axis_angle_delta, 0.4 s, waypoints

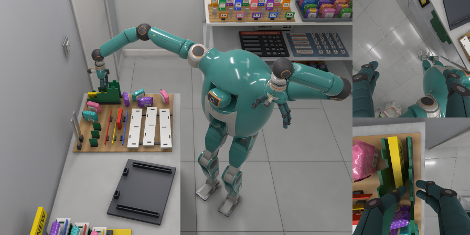R 313 -724 99, 1 0 -100, -77 -64 -1, 18, tips 0 -18 145, 12 17 146, -12 17 146. L 279 323 522, 0 0 -100, 0 -100 0, 126, tips 0 75 145, 12 -74 147, -12 -74 147. Base. Camera 1254 683 1543, -52 -45 -73, -65 76 -1

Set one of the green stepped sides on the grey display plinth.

right position: 0.1 0.0 -0.9; rotation: -0.01 -0.25 -0.97 0.5; gripper: 0.7; thumb: 0.0 0.7 0.0; index: 0.0 -0.6 0.0; middle: 0.0 -0.6 0.0
left position: 0.0 0.0 0.0; rotation: 0.61 -0.01 0.79 0.2
base: 0.0 0.0 0.0
